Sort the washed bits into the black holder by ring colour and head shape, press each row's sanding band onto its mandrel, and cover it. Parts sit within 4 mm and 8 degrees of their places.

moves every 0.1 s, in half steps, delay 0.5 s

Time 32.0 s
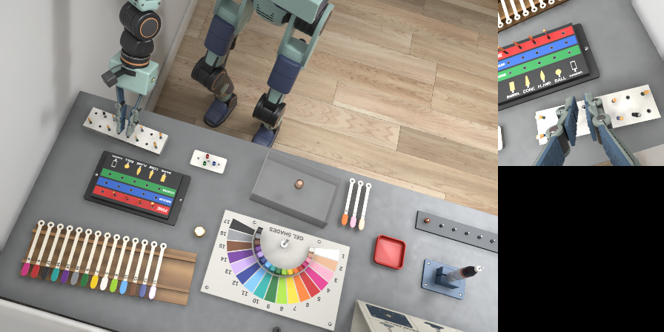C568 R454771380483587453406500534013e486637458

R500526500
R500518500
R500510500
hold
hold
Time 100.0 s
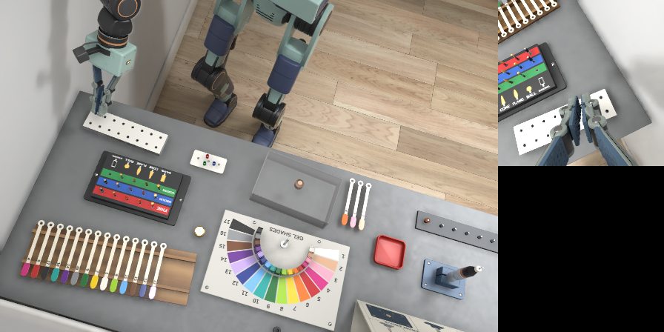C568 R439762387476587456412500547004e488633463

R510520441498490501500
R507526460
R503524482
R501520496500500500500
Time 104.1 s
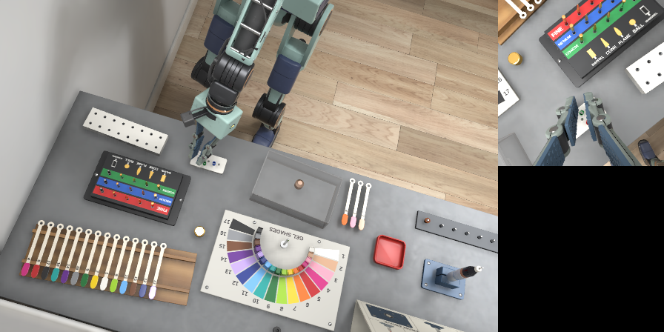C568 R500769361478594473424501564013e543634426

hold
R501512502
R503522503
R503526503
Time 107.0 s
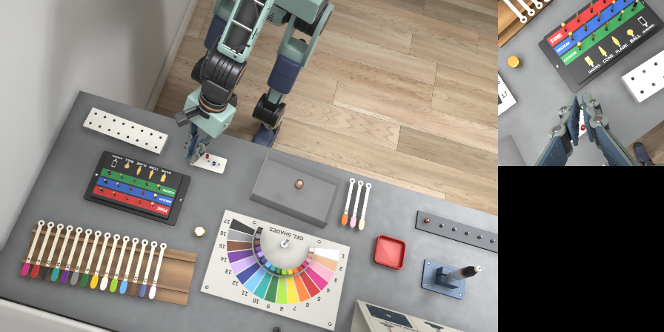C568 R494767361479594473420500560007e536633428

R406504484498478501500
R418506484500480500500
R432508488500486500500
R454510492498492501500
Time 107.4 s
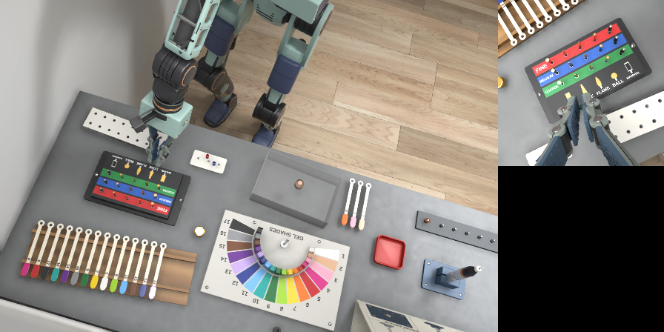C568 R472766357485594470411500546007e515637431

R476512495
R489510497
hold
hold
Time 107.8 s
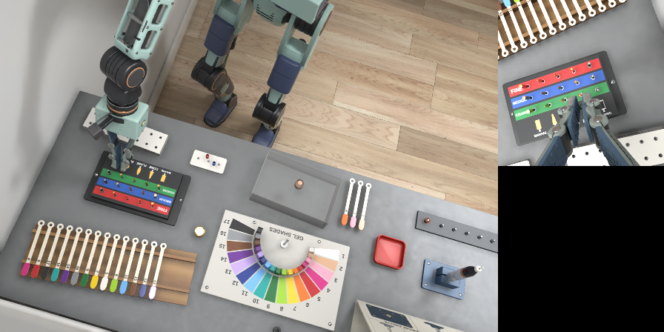C568 R454766354489594468405500532007e498646433

hold
hold
R502506499
R501512498
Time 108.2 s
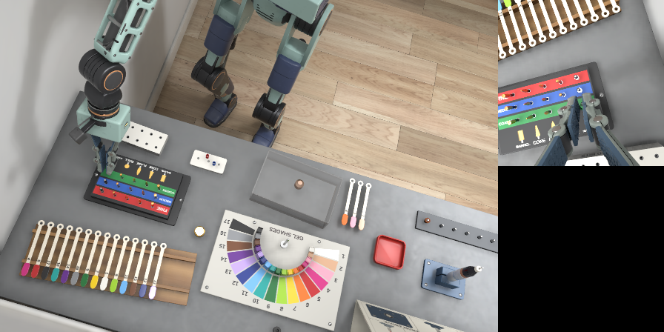C568 R445769352491594467404500527007e493651433

R501516498
R500516500
R500514500
R500512500
R500508500
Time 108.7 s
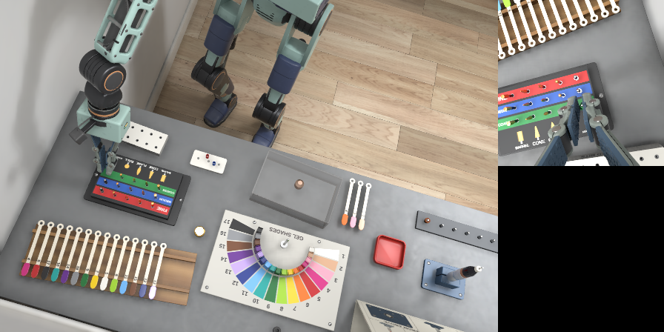C568 R445769352491594467404500527007e493651433

hold
hold
hold
R500506500
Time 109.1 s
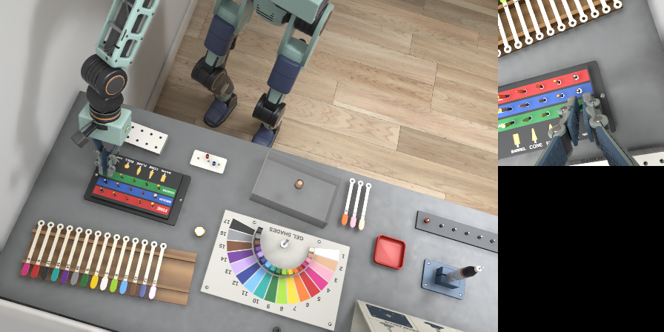C568 R445773352491594467404500527007e492653432

R500512500
R500514500
R501520502
R501524502
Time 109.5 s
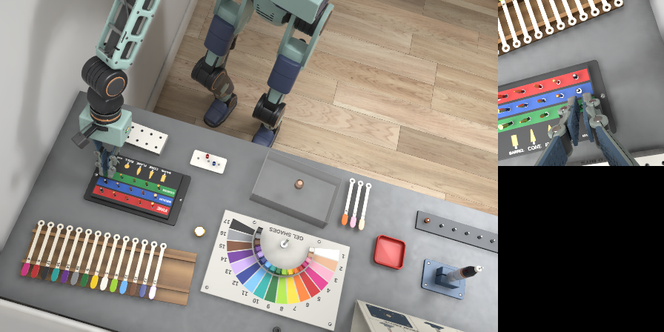C568 R445774352491594467404500527007e492654432

R502526501
R502528501
R502524501
R502514501
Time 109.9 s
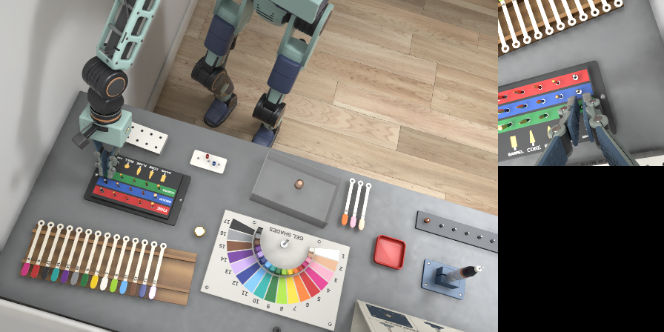C568 R445774352490594466404500527007e491654432

R502502501
R502494501
R501488502
hold
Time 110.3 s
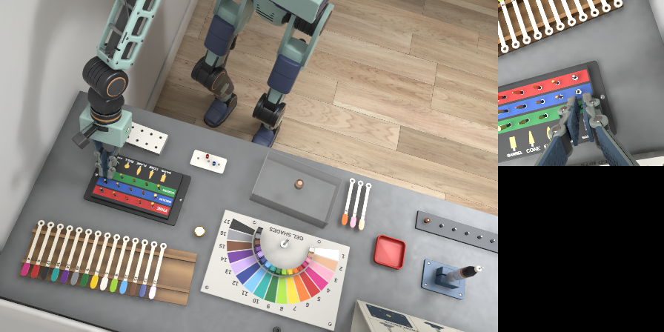C568 R445774352490593466404500527007e491655431

hold
hold
hold
R500504500
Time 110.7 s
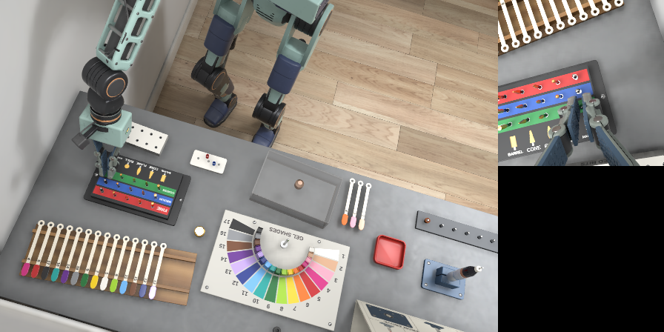C568 R445774352491594467404500527007e492654432

R500508500502500499510
R501506502502500499505
R500502500
hold
R499496498
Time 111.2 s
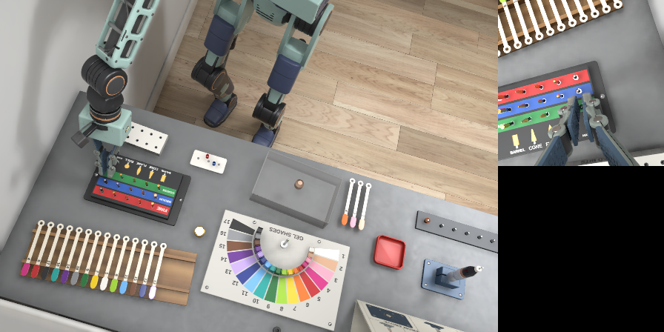C568 R445773352491594467404500527007e492653432

R499482498
R502468499
R511466503
R526470505
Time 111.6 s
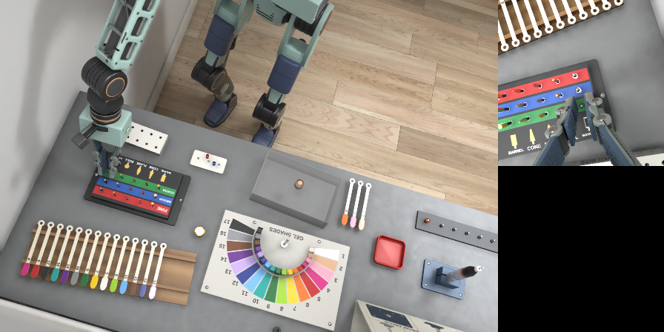C568 R445774352491594467404500527012e492654432

R555478509500498500500
R579484513500496500500
R594492516500496500500
R599500517500496500500
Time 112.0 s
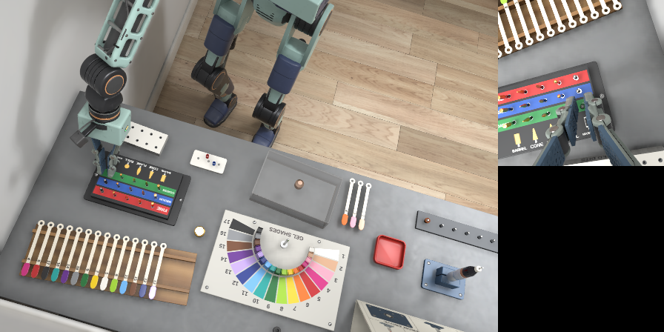C568 R445770352491594467404500527013e493652432

R601504517500496500500
R603504516500496500500
R603504518502496499500
R601504519501494498500
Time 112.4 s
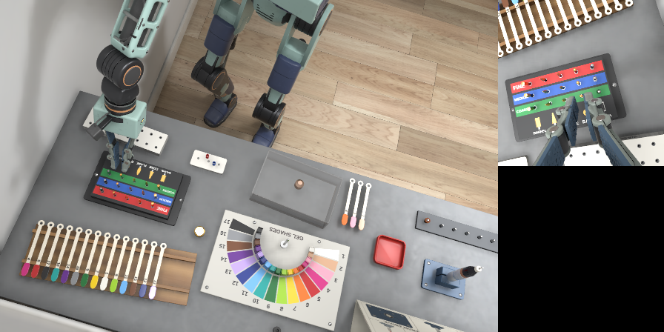C568 R457765354491594467403500526013e499643434

R599506517
R594510516500496500500
R583518513502496499500
R564528513
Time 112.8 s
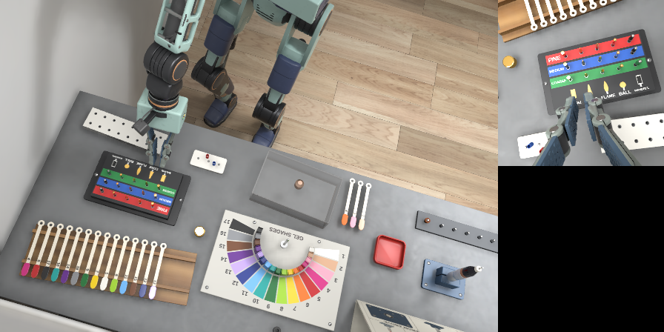C568 R479766357491594466403499523013e510635435

R537538506500498500500
R518542503
R505536503
R502524499
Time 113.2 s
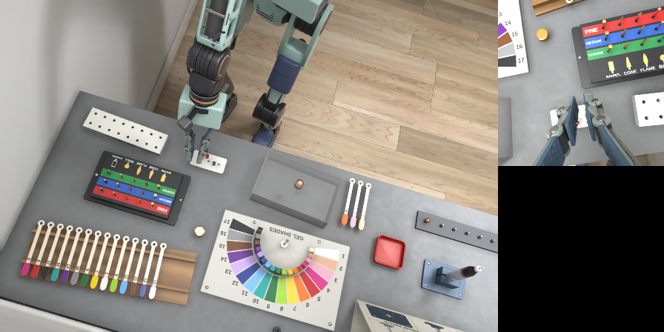C568 R498767361493594466402500520013e521630435

R499510498
R500504500
hold
hold
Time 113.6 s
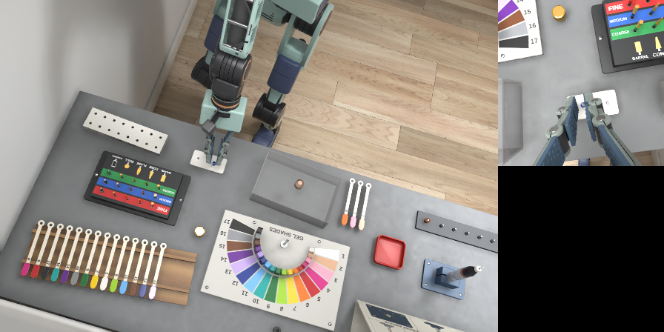C568 R510775363493594466402499518013e526633430

R500508500
R498518501
R498520499
R499514498
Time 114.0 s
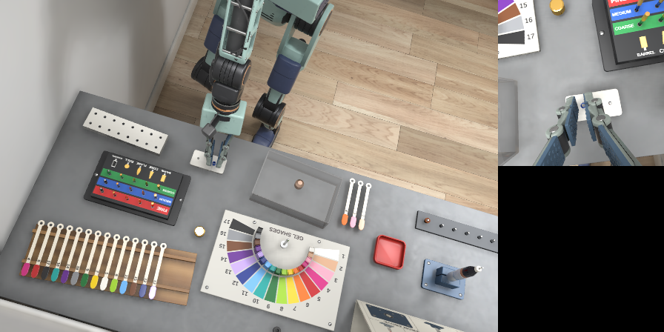C568 R510778363493594466402500518013e525635428

hold
hold
R500502500500500500487
hold
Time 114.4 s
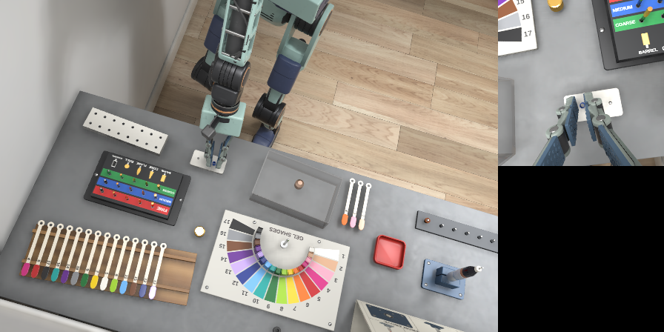C568 R510781363493594466402500518013e524637427

hold
hold
hold
hold
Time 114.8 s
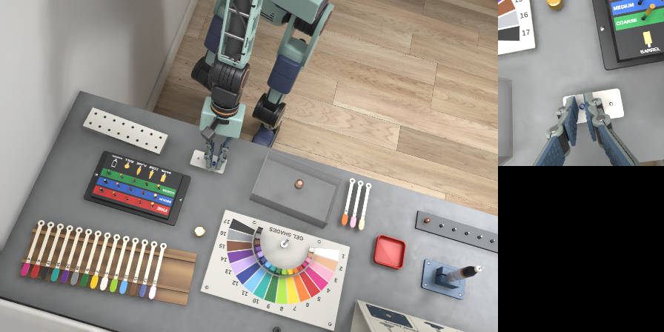C568 R510782363493594466402500518013e524638426

R500488500
R500468500
R494450500
R484440496
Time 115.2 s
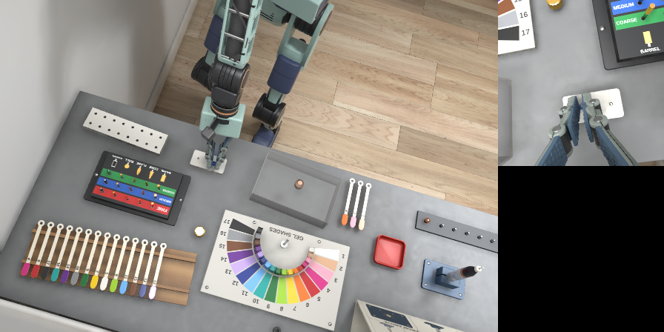C568 R510782363493594466402500518007e524638426

R464444490
R439458482502502499500
R417474478501504498500
R403488474499506498500
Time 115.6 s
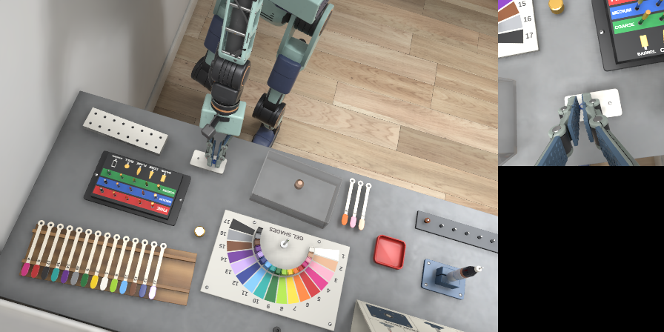C568 R510779363493594466402500518007e524636428

R397496474
R397500474499504502500
R395500474499504502500
R394502472498504501500
